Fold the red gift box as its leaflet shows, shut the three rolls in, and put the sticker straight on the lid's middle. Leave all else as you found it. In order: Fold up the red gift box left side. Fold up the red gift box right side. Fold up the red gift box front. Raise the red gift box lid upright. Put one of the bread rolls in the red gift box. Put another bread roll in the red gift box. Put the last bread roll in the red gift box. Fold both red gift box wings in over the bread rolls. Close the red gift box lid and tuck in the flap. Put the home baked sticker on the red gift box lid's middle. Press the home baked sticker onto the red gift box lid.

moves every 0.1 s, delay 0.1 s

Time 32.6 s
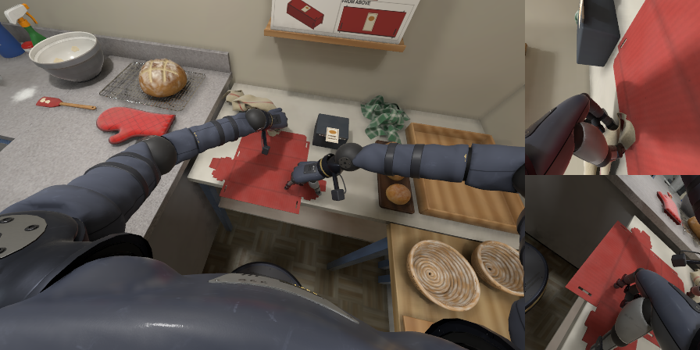C559 R538656323508600498403508523069t515488623i515600625m506543575r490540566l478539560e615565284 L516656398484579559404501472010t513475625i516444626m506456575r490460566l479461559e441597316

Lt502492499i501506498
hold
Lt501496499i500501499
Ri501493501 Lt502489497i501508497m500500498r500500498l500500499
Lt502483495i502514494m500500497r500500497l500500497
Lt503482494i503516493m500500497
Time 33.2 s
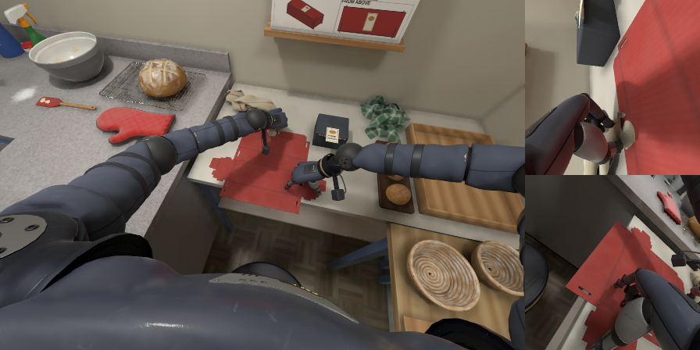C559 R538656323508600498403508523069t515488623i515600625m506543575r490540566l478539560e615565284 L516657398484579559404501472001t514469624i517450625m506456574r490460566l479461559e441597316

Lm500500497r500500497l501499497
Lm500500497r500500497
Ri500491502 Lm500500497l501499498
Lm500500497r500500497l500500498
Lm500500497l500500498
Li503516493m500500497r500499497l500500498
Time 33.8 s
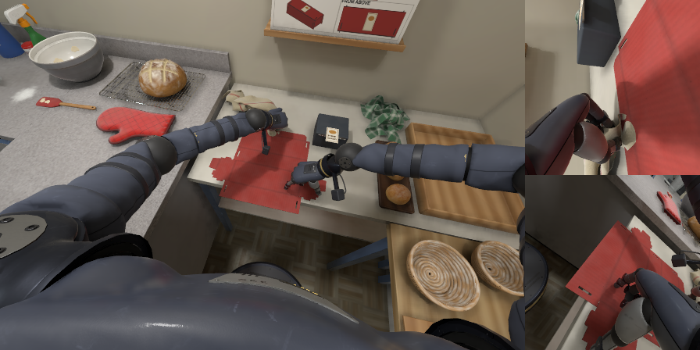C559 R538656323508600498403508523069t515488623i515600625m506543575r490540566l478539560e614565283 L517656398484579559404502472000t514465623i517451625m506456568r490460561l479460554e441597316

Lm500500497l500499498
Lm500500497r500499498
Lt502485495m500499498r500499498l500499499
L499502502m500499498l500499499
L500502504r499499499e503502499
